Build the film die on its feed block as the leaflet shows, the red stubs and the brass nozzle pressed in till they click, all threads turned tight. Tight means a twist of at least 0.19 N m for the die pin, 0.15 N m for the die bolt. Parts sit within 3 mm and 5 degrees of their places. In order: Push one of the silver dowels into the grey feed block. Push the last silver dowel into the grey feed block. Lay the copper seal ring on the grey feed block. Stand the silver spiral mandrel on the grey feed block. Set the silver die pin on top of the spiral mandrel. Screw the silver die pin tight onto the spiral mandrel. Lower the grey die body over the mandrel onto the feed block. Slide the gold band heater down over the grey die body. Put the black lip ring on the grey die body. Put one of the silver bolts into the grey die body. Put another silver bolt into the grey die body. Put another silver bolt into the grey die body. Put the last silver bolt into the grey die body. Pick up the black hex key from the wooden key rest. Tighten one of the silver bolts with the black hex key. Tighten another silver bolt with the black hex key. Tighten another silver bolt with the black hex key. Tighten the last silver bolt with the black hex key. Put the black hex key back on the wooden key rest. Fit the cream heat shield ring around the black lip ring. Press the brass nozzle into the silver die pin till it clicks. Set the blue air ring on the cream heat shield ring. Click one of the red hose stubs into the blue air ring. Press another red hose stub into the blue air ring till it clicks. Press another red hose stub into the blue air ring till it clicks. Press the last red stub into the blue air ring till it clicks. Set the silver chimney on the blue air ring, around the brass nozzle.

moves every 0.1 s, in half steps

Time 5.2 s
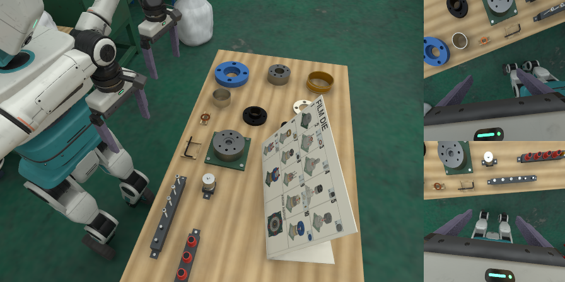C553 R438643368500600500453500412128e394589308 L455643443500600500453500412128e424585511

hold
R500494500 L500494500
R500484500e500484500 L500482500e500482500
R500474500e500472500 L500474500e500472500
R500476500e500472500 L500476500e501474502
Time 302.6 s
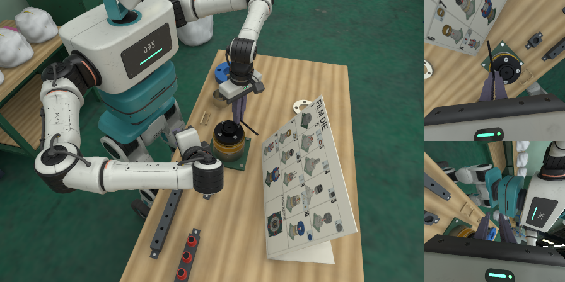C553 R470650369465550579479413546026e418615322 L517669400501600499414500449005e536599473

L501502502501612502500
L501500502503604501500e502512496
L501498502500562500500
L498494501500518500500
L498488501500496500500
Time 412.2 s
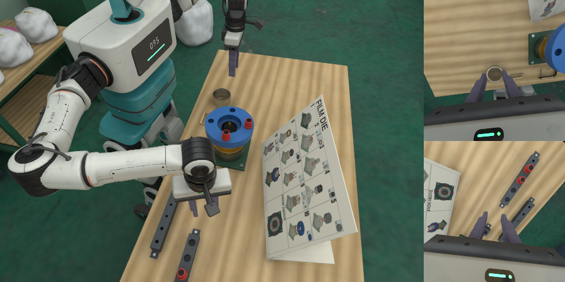C553 R488673318500600501401500489039e414606316 L516663459500600500474500404046e522597534

R453528407498534501500
R453528407500534500500
R452528405500534500500
R455532408498532501500e471512499
R460536417497528499500e478508499
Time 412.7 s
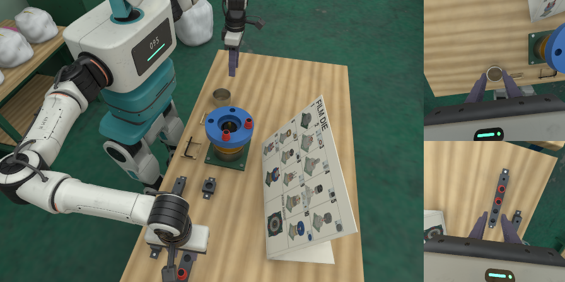C553 R475681293500600501402500520039e404611314 L516663459500600500474500404046e522597534

R471544440497522499500
R485554472
R498546492
R500522500
R500504500500500500500
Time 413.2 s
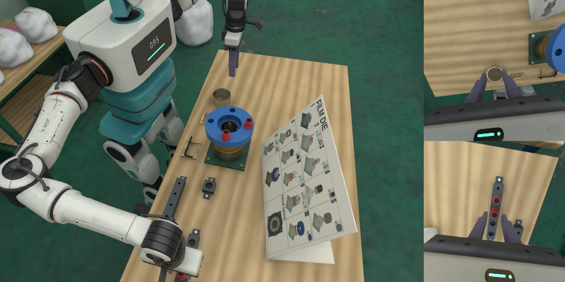C553 R472691287500600500404500527039e403614314 L516663459500600500474500404046e522597534

R500498500
hold
hold
hold
R500518500
R500536500
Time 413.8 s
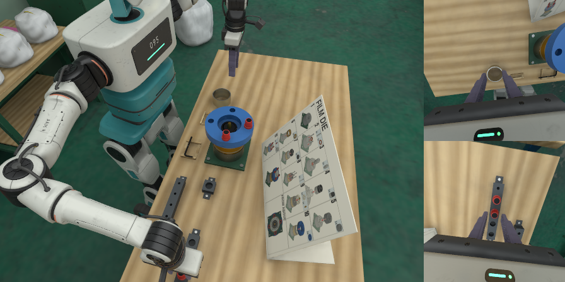C553 R472694287500600501404500527039e403615314 L516663459500600500474500404046e522597534

R500544500
R501540502
R499526503
hold
hold
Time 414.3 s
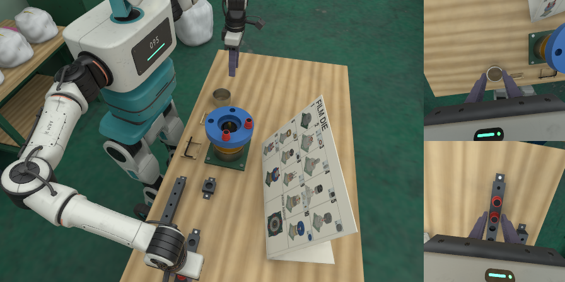C553 R472701287500600501404500527039e404617314 L516663459500600500474500404046e522597534

R500498500500500500461
hold
hold
hold
hold
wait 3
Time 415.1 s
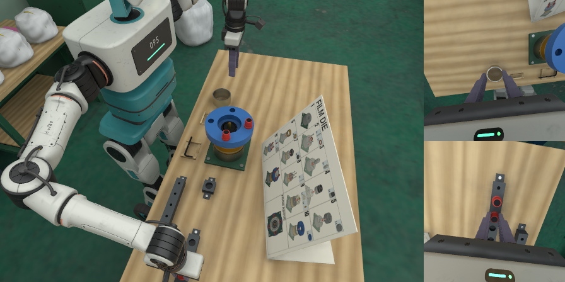C553 R472700287500600501404500527022e404617314 L516663459500600500474500404046e522597534

R500478500
R501454502
R502440508
R504440519500496500500
R510446548500484500500
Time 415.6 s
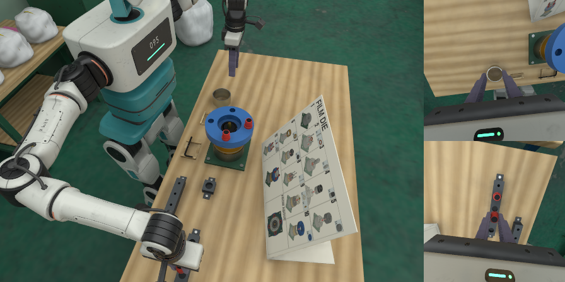C553 R473687290501600500403501524022e402614314 L516663459500600500474500404046e522597534

R516456577500472500500e494482501
R519462594501466502500e501482502
R518466601501464502500e510486501
R520468604503466501500e513484502
R520468604503466501500
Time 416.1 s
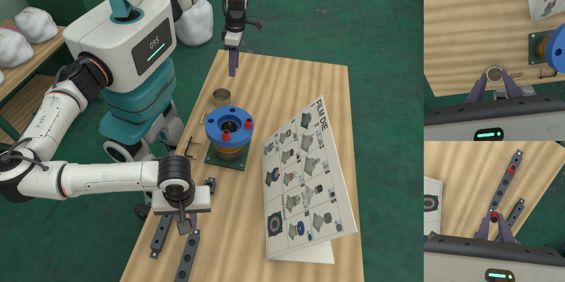C553 R478677316500600500400500493022e402610314 L516663459500600500474500404046e522597534

R521466602503466501500
R521466602502464499500
R521468602500464500500
R520468604501466502500
R522466603503466501500
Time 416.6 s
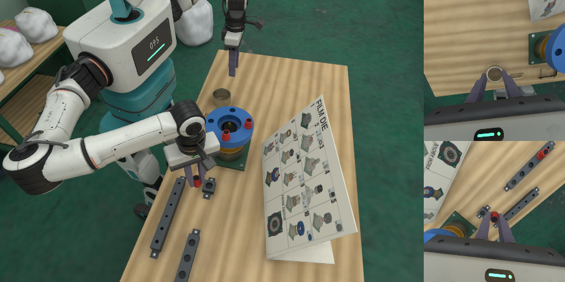C553 R484668345500600500408500461022e413605316 L516663459500600500474500404046e522597534

R521466602503466501500e557466517
R519468603502466499500
R519468603502466499500
R521468602502466499500
R521466602500466500500
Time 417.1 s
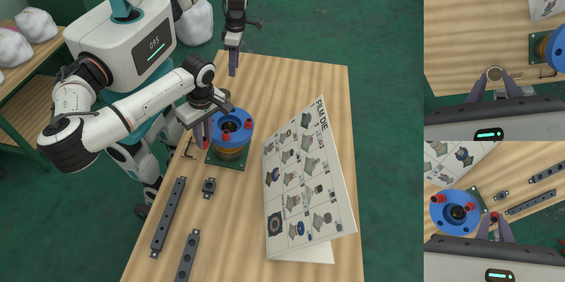C553 R489659372500600500425500433022e430597322 L516663459500600500474500404046e522597534

R521466602501466502500e572468546
R521468602503466501500e568468551
R520478595502466499500
R517490583502470499500
R509512550502482499500
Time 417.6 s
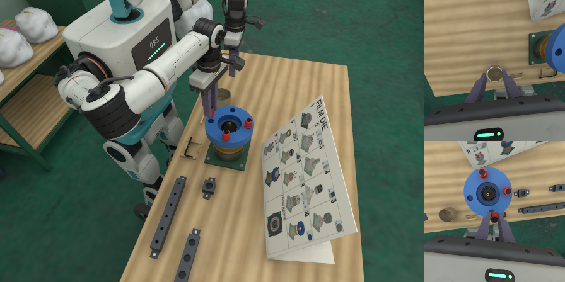C553 R494654397499600500448500414022e449590336 L516663459500600500474500404046e522597534

R504530519
R499532503
R500522500
R500510500
R500504500
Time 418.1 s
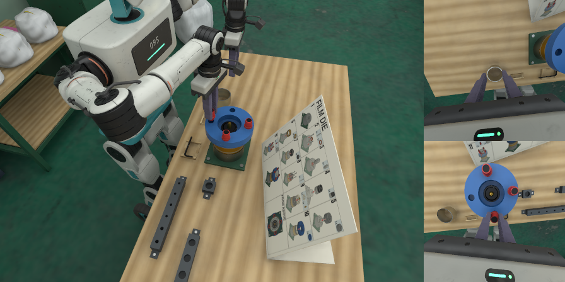C553 R494659398500600501449500414022e451593337 L516663459500600500474500404046e522597534

hold
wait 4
R500508500
R499516498
R497520499
R498518501
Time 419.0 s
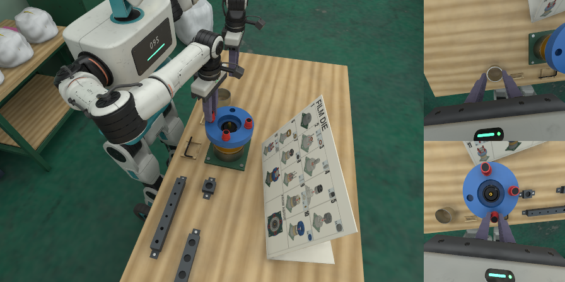C553 R494662398500600501449501414022e451594336 L516663459500600500474500404046e522597534

R500512500
hold
R500500500
hold
R500502500
R502512499
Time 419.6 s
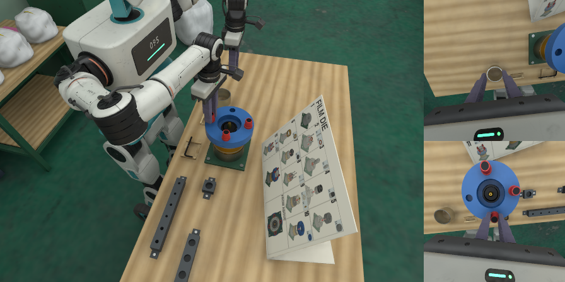C553 R494664398500600501449500414022e451595336 L516663459500600500474500404046e522597534

R502522499
R502526499
R503534498e502508499
R503536498
hold
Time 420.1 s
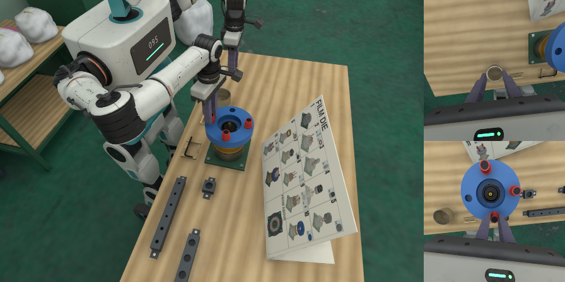C553 R494665398500600500449500414022e451594336 L516662459500600499474500404046e522597534

hold
R502522499
R502508499
R502500499
R500494500500500500500
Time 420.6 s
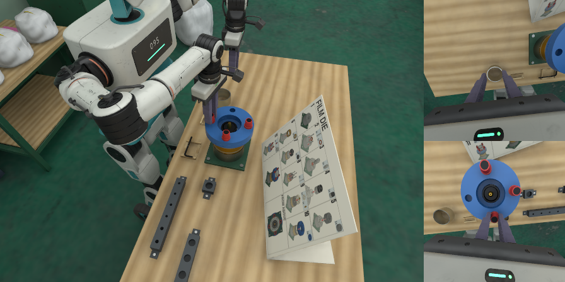C553 R494665398499600501449500414022e452594336 L516663459500600500474500403046e522597534

hold
hold
hold
R500494500499500498517
hold
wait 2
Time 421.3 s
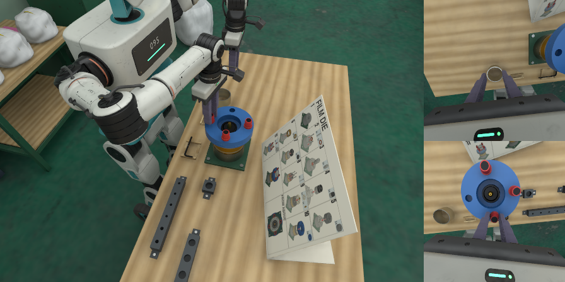C553 R494664398499600501449500414028e452594336 L517663459500600500474500404046e522597534

hold
R500502500500500500500
R502490499
R500466500
R499450494500502500500
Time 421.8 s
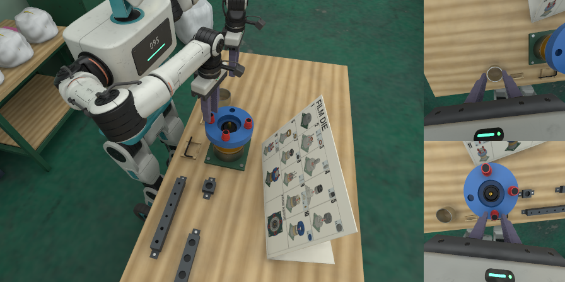C553 R494659398499600501449500414039e451593337 L516663459500600500474500404046e522597534

R497450483500506500500
R491468458500514500500
R485494428500526500500
R480516407500534500500e434512451
R480526400500538500500
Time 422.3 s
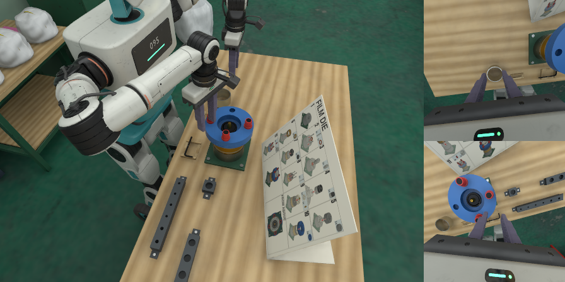C553 R491656381500600501432501427039e440592329 L516663459500600500474500404046e522597534

R480526400498538501500
R479526398498538501500
R481526397498538501500
R479526398500538500500e432526473
R479526398500536500500e434522479
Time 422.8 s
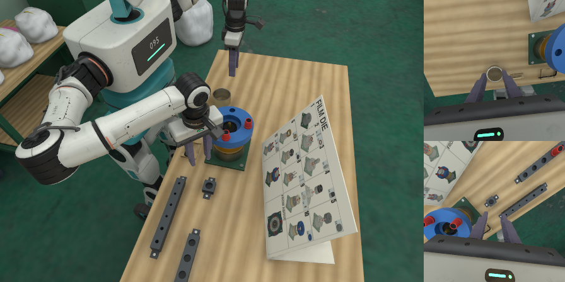C553 R485663353500600502410500456039e420600318 L516663459500600499474499404046e522597534

R479526398497536499500e439522483
R481526397498538501500e446520488
R481526397498538501500
R482524399497538499500
R480524400498536501500
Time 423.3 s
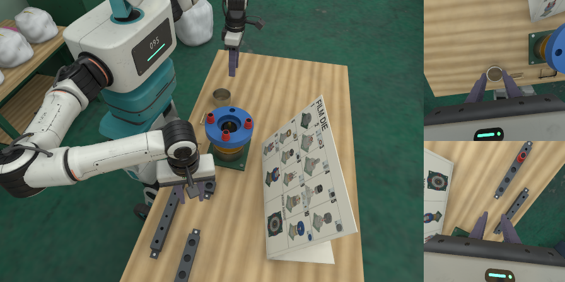C553 R479670326500600501401500490039e406606315 L516663459500600500474500404046e522597534

R479526398500536500500
R479528398499538498500
R479526398497538499500
R479524398498538501500
R482526399498536501500
